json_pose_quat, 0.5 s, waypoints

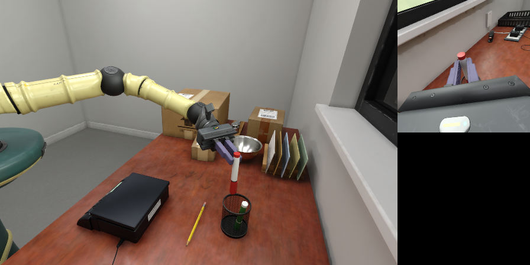R 692 -307 230, 3 -97 -26, -100 -2 -1, 15. Camera 393 -692 527, 40 81 -42, 90 -44 2
{"arm": {"position": [0.692, -0.307, 0.230], "rotation": [0.421, 0.565, -0.558, 0.439], "gripper": 0.015}}

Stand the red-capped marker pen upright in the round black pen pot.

{"arm": {"position": [0.693, -0.314, 0.146], "rotation": [0.424, 0.565, -0.554, 0.440], "gripper": 0.000}}
